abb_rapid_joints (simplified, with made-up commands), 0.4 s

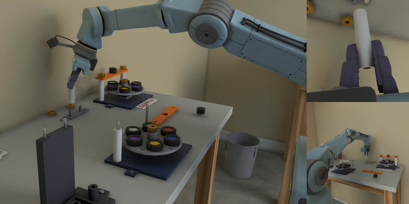R joints -19 65 -32 41 26 73 112, 815 156 112, 32 25 -91, -64 77 -2, 16. Torso joints 506. Base. Camera 224 867 367, 39 -86 -32, -90 -43 5
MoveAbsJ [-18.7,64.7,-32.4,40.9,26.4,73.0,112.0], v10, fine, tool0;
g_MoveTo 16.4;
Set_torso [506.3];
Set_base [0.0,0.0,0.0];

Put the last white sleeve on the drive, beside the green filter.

MoveAbsJ [-19.1,49.5,-23.0,62.3,21.4,75.7,80.5], v300, fine, tool0;
g_MoveTo 9.1;
Set_base [-0.1,0.0,0.0];
